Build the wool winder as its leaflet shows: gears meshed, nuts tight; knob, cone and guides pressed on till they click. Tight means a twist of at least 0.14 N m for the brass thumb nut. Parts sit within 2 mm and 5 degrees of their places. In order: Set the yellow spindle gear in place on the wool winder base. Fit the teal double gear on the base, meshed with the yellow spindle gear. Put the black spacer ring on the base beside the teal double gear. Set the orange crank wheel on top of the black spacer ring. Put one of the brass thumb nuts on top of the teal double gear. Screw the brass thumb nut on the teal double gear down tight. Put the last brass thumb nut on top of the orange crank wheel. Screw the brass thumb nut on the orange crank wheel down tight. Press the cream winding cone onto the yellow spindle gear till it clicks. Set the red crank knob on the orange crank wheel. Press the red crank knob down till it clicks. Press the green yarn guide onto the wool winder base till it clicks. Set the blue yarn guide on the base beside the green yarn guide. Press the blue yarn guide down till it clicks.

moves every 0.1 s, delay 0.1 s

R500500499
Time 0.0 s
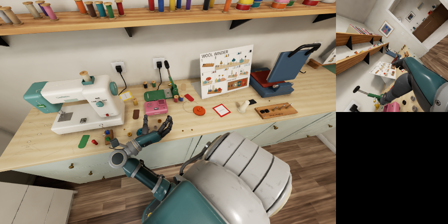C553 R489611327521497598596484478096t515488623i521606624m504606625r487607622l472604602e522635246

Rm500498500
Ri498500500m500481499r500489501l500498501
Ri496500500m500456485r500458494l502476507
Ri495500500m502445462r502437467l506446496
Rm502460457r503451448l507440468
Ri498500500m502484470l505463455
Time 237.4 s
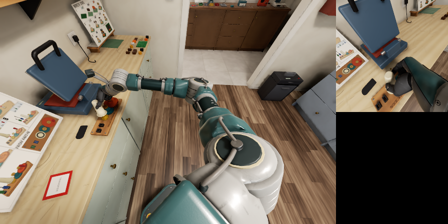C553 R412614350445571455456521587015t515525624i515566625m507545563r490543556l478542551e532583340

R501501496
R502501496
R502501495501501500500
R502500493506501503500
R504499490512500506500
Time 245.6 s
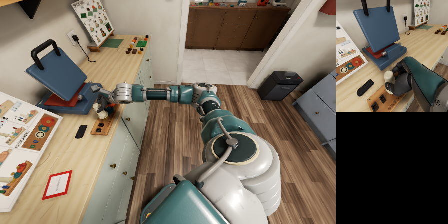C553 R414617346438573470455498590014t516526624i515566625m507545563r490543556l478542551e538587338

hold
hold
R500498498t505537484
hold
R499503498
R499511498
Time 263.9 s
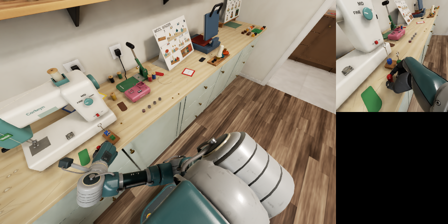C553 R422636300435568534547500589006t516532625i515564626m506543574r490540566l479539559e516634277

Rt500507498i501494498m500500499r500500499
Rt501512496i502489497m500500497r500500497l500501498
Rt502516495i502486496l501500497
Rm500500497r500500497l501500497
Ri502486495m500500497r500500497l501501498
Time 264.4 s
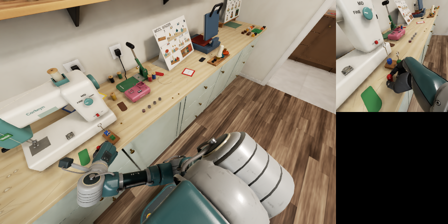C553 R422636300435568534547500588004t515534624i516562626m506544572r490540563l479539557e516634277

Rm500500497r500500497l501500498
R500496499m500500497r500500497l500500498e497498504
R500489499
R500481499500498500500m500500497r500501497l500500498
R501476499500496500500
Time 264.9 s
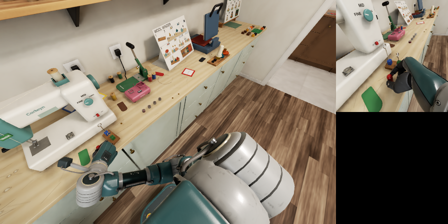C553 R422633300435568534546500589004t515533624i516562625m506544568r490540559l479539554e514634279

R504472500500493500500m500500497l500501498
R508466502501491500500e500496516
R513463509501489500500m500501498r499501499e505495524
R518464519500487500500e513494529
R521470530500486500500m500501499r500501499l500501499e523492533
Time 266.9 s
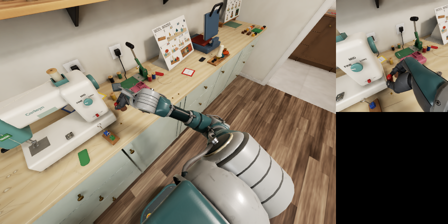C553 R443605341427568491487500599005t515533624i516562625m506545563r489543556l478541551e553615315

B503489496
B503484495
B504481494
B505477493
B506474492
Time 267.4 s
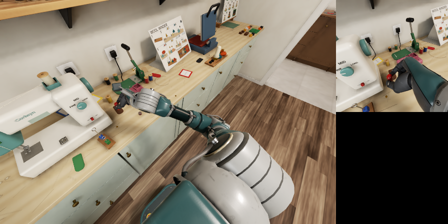C553 R443605341427568491487500599005t516534625i516562625m506545563r489543556l478541551e554614316

B507470491
B507467490
B508464489
B508461488
B509458487
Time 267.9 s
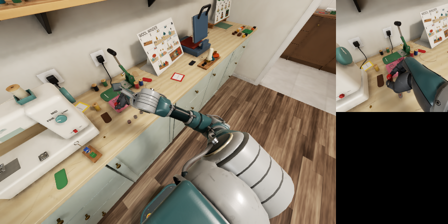C553 R443605341427568491487500599005t516534625i516562625m506545563r489543556l478541551e555614316

B510455486
B511453485
B511451484
B511449484
B511446484
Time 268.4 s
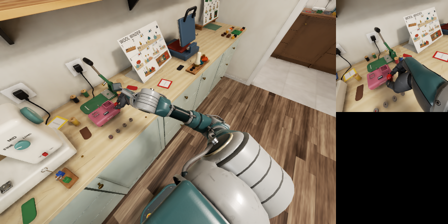C553 R443605341427568491487500599005t516534625i516562625m506545563r489543556l478541551e555614316

B512444483
B512443482
B512443482
B512442482
B513441482
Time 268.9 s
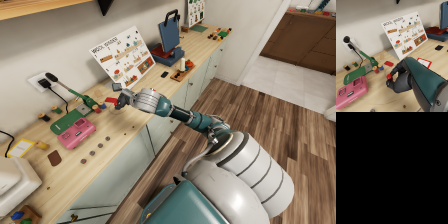C553 R443605341427568491487500599005t516534625i516562625m506545563r489543556l478541551e555615317

B513440481
B513440481
B512440481
B512441482
B513441482
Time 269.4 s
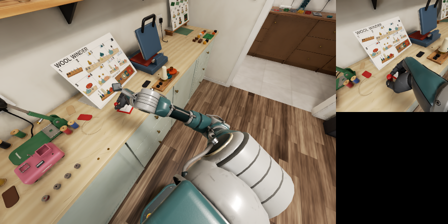C553 R443605340427568491487500599005t516534625i516562625m506545563r489543556l478541551e555614316

B513442482
B512443482
B512445483
B512447483
B511448484
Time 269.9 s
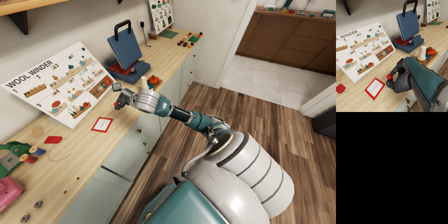C553 R443605340427568491487500599005t516534625i516562625m506545563r489543556l478541551e555615316

B510450485
B510452485
B510455486
B510458487
Rt501515495 B509461488
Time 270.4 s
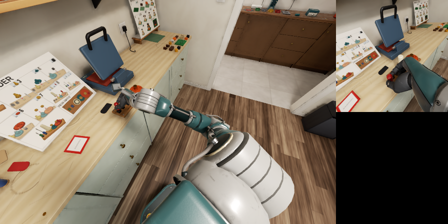C553 R443605340427568491487500599005t516534625i516562625m506545563r489543556l478541551e554615316

B508464488
B507467489
B506470491
B506473492
B505477493
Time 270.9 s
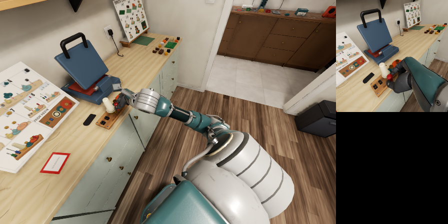C553 R443605340427568491487500599005t516534624i516562625m506545563r489543556l478541551e553615315

B505481494
B504484495
B503488496
B501492498
B500496499
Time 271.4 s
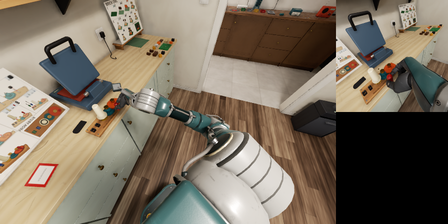C553 R443605340427568491487500599005t516534624i516562625m506545563r489543556l478541551e553615314

hold
hold
hold
hold
R500500501500499500500
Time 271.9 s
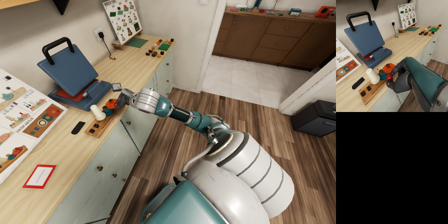C553 R443605341427568491487500599005t516534624i516562625m506545563r489543556l478541551e553615314

R497503510500496500500
R495506521500492500500
R493509532500489500500
R492511539501487500500
R491513543501487500500
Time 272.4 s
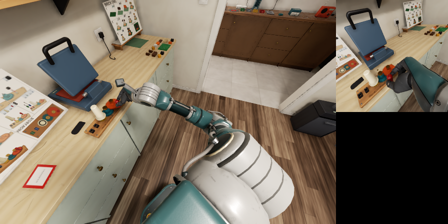C553 R440608351429568481475500597005t516534624i516562625m506545563r489543556l478541551e555609319

R491513544500489500500
R491513543500491500500
R491514538501493500500
R493513530501495500500
R495511521501496500500
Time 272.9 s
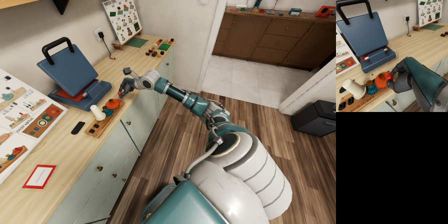C553 R436616372434568469458500591005t516534624i516562625m506545563r489543556l478541551e549603326

R497507511
R499503503
hold
hold
hold
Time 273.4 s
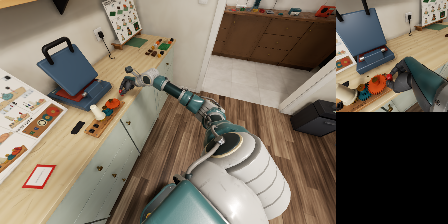C553 R435619377434568468456500590005t516534624i516562625m506545563r489543556l478541551e547603327

hold
R492500494
R485501490
R482502487499500500500
R483504488
R487507490
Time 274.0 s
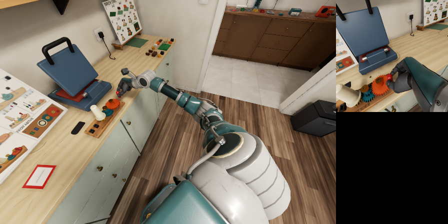C553 R430620373434568467456500590005t516534624i516562625m506545563r489543556l478541551e542605326

R491509493
R495508497
R497505499
R498503500
R499503499
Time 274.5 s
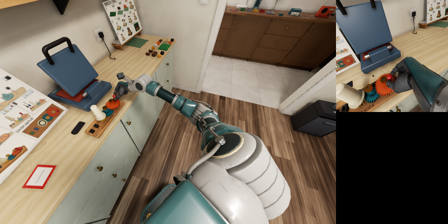C553 R426623372434568467456501590005t516534624i516562625m506545563r489543556l478541551e540607325

R500504499
R501504498
hold
hold
hold
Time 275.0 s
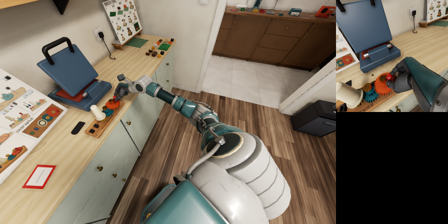C553 R426625372434568467456501590005t516534624i516562625m506545563r489543556l478541551e540607325

hold
hold
R500498499
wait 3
R500501498
R500503498
R500503498
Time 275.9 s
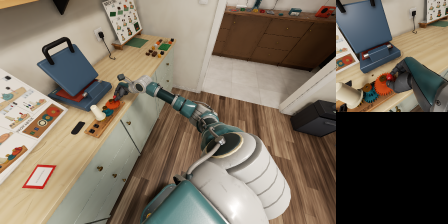C553 R426625372434568467456501590005t516534624i516562625m506545563r489543556l478541551e540607325

Rt501511497i501489497
Rt500504499i500496499
Rt500499500i500501500
Rt500499500i500501500
Rt500498500i500502500
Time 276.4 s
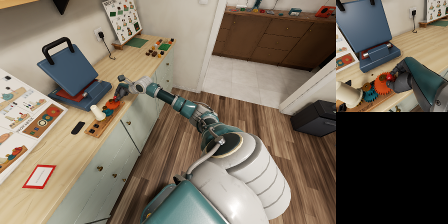C553 R426626372434568467456501590007t516532625i515563626m506545563r489543556l478541551e540607325

R499496498502500497500t500498500i500502500
R499492498503500494500t500493500i500505500m500500502r500499501l500499501
R499488499504500491500m500501504r501497503l501498503
R499488499505500490500m500500505r500498506l501498505
R498488499506500490500m500498507r500499504
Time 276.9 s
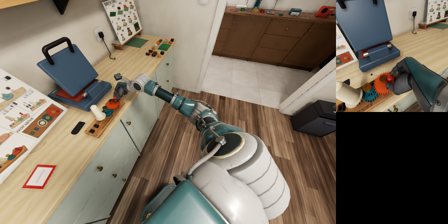C553 R426623372441575471456501590017t515526625i515569626m506546566r490540558l478540553e537604328

R498489498506500489500r500500503
R497490499505500489500m500499504r500501504l500500502
R496491500505500489500m500500502
R496492500506500489500m500500502r500500502l500500502
R496492500506500489500r500500502
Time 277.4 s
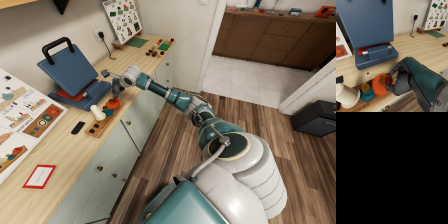C553 R425619372457588479456500590017t515525625i515569626m506543573r490541564l478539557e531599332

R496493501505500489500l501500502
R496494502505500489500r500500501
R495496502506500489500
R495496501506500489500
R495498501506500489500
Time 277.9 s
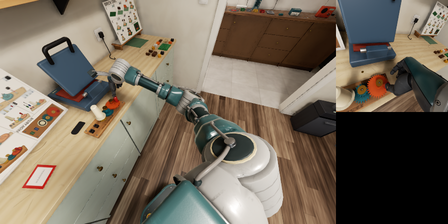C553 R424616374476596488456500590016t515525625i515569626m506543574r490541566l479539559e522593335

R495498501505500489500
R496500501505500489500
R496500501506500490500
R497501499505500491500
R498501499504500493500
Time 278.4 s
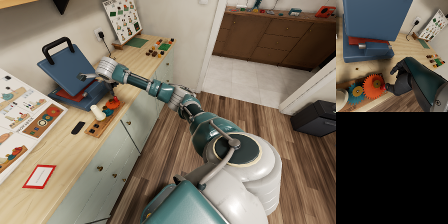C553 R422616376494600497456500590016t515525625i515569626m506543574r490541566l479539559e514589335

R499501499502500495500
R500500499501500498500
hold
hold
R500499498
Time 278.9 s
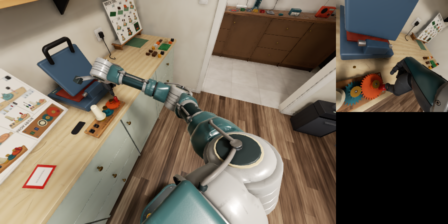C553 R422617376500600500456500590016t515525625i515569626m506543574r490541566l479539559e512589335

hold
R500502498e501498501
R500505499
R501506499
R500507499
R500506499
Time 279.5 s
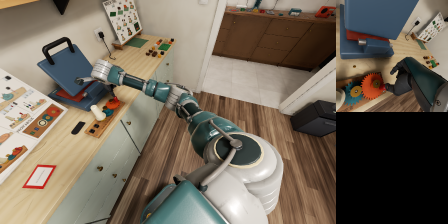C553 R422619376500600500456500590016t515525625i515569626m506543574r490541566l479539559e513589335

R500506498
R500508498
R500509499t500499500
hold
R501509499
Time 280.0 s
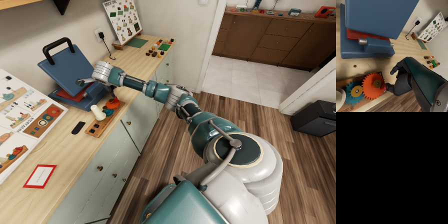C553 R422620377500600500456500590016t514525624i515569626m506543574r490541566l479539559e512589336

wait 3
R500510498
hold
Rt502499501
hold
Rt503499501
hold
hold
R501507498
R501502498t504499501
R501497498
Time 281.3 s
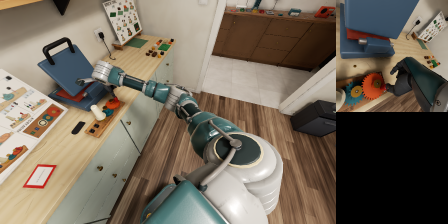C553 R422620377500600499456501590017t514525624i515569626m506543574r490541566l479539559e512589336

R501493497
R504494491
R507498486t499500500
R507506485t498501500
R505511489t498505499i500496499
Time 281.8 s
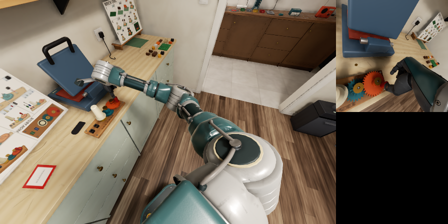C553 R424619373500600500456500590018t517523625i515569626m506543574r490541566l479539559e515590335

R502516494t499507500i500494500
R500515497t499506500
R500510498t499505500i500496500
Rt499506500i500494500
Rt500506500i500494500
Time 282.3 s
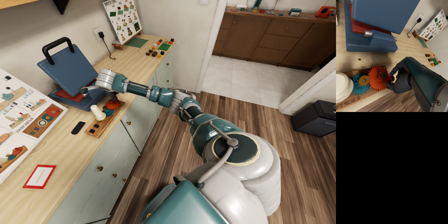C553 R425625371500600500456500590007t515531625i515563626m506543574r490541566l479539559e517593334

Rt500502499i500498499
Rt501508497i501492497r500500499l500500499
Rt501514495i502486495m500500497r500500497l500500497
R500498499t502518494i503483494
R500496499m500500497r500500497l501501497
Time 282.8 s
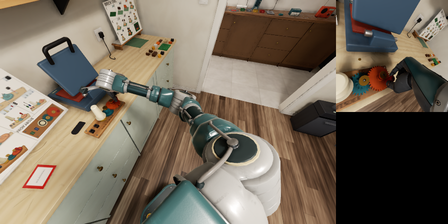C553 R425625371500600500456500590004t515534624i515561625m506543572r490541564l479539557e517593334

R500495499i503483494m500500497r500500497
R500494498m500500497l501501498
Rm500500497r500500497l500500498
hold
Rm500500497r500501497l500500498
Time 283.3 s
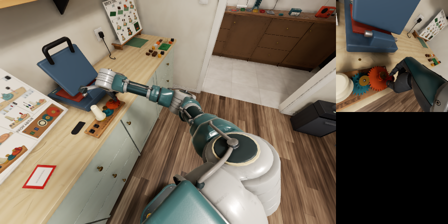C553 R425625370500600500456500590004t516534625i516561625m506544568r490540560l479540554e517593334

hold
R501496499t500513496i502487496
R501498499t500505499i500496499m500500501r500499501
R501500499t500499500i500501500m500500502l500500501
R500501499t500499500i500501500
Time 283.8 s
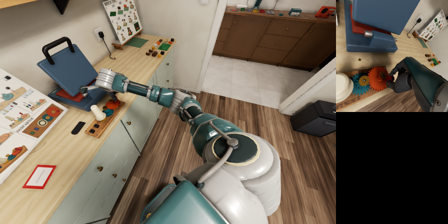C553 R425624371500600500456500590005t516533625i516562626m507544566r490540559l479540553e517593334

Rt500498500i500501500
Rt500498500i500502500
R500499498t500494499i500505499m500500501r500500501l500500501
R500490498t500493500i500506500m500499503r500500502l500500502
R501481497500500501500t499499500i499500500m500500505
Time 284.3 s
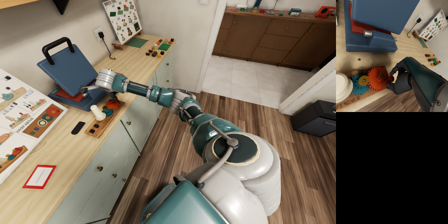C553 R425623371500600500456500590014t516527624i516567625m507543569r490540560l478540554e516593334

R506478490498500504500t499500500i499500500m500500505r500500502l500500502e508494505
R511482480496500507500m500500502r500500502e519500503
R518490469494500511500m500500502r500500502l500500502e530510499
R522500459493500513500r500500502e539518493
R523507454492499515500r500500502l500500502e545521488
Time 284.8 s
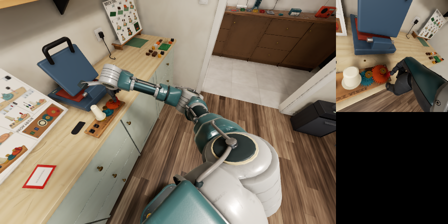C553 R431616359485599493456500590014t515527624i515568625m507543574r490540563l478540557e528595334

R523510453491498516500r500500502e548520484
R522511454491498516500r500500502e549517482
R520509456491498516500l501499502
R516506462492498514500
R513503470494498511500
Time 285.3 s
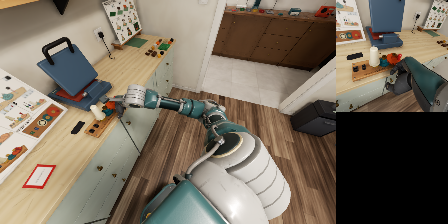C553 R441621336458588478453500588014t515527624i515568625m507543574r490540566l479539560e552604325

R507501482496498506500
hold
hold
R500500499500500500500
hold
